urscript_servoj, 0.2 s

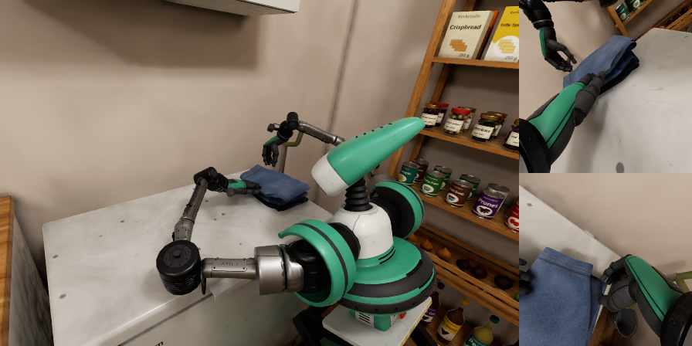R joints 129 39 -81 87 -95 89 -129, 626 -124 960, -18 8 -98, 98 1 -18, 25, tips 15 27 124, 21 67 126, 4 68 126, -12 67 121, -28 70 109. L joints 103 58 -71 103 124 -63 -46, 539 96 867, 3 -27 -96, -8 96 -28, 29, tips 56 -104 74, 27 -143 96, 4 -153 102, -18 -145 97, -39 -121 88. Torso joints 82. Base. Camera -138 620 1420, 67 -60 -44, -64 -77 8
servoj([2.2510, 0.6723, -1.4222, 1.5232, -1.6548, 1.5591, -2.2574]) # right
rq_move(187) # right
set_thumb([0.015, 0.027, 0.124]) # right
set_index([0.021, 0.067, 0.126]) # right
set_middle([0.004, 0.068, 0.126]) # right
set_ring([-0.012, 0.067, 0.121]) # right
set_little([-0.028, 0.070, 0.109]) # right
servoj([1.7893, 1.0127, -1.2308, 1.8061, 2.1608, -1.0912, -0.8025]) # left
rq_move(177) # left
set_thumb([0.056, -0.104, 0.074]) # left
set_index([0.027, -0.143, 0.096]) # left
set_middle([0.004, -0.153, 0.102]) # left
set_ring([-0.018, -0.145, 0.097]) # left
set_little([-0.039, -0.121, 0.088]) # left
set_torso([0.082])
set_base([0.000, 0.000, 0.0000])

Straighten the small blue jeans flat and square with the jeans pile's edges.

servoj([2.2415, 0.6860, -1.4286, 1.5550, -1.6880, 1.5259, -2.2415]) # right
rq_move(186) # right
set_thumb([0.015, 0.026, 0.124]) # right
set_middle([0.004, 0.067, 0.126]) # right
servoj([1.7949, 1.0072, -1.2384, 1.8028, 2.1487, -1.1026, -0.7948]) # left
rq_move(216) # left
set_thumb([0.055, -0.104, 0.074]) # left
set_index([0.027, -0.143, 0.097]) # left
set_middle([0.005, -0.146, 0.110]) # left
set_little([-0.040, -0.123, 0.085]) # left
set_base([0.000, 0.000, -0.0002])
